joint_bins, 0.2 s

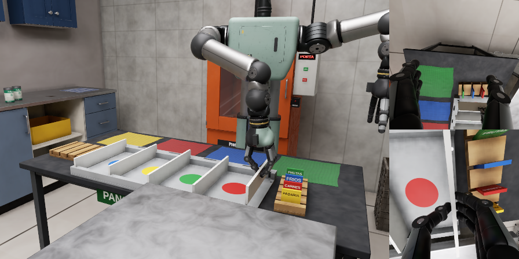R joints 85 -1 -108 56 -67 8 72, 600 43 87, 1 11 -99, 21 97 11, 2, tips 0 -12 144, 23 7 146, 0 7 146, -23 7 146. L joints 127 66 -132 110 -77 11 -61, 466 409 238, 1 -1 -100, 98 -20 1, 126, tips 0 76 145, 23 -74 147, 0 -74 147, -23 -74 147. Torso joints 815. Base. Camera 1557 53 460, -94 -23 -25, -24 97 1

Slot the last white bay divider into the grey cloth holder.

128 129 128 129 128 127 128 0 128 128 128 128 128 128 128 128 128 128 128 128 128 128 128 128 128 128 128 255 128 128 128 128 128 128 128 128 128 128 128 128 128 128 128 128
